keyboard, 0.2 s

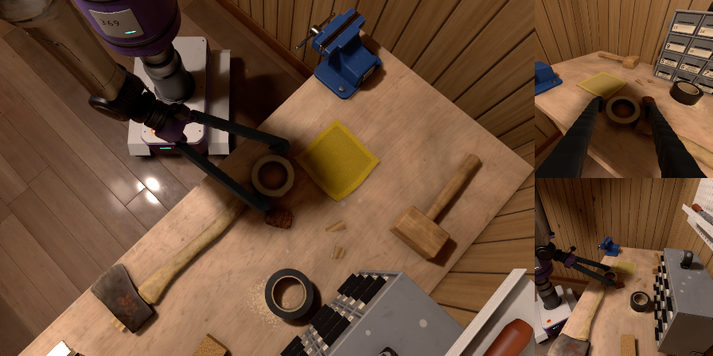R 6 910 232, 77 59 -26, -32 0 -95, 138. Camera 942, -1 97 24, 100 1 0

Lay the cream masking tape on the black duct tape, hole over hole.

> x40
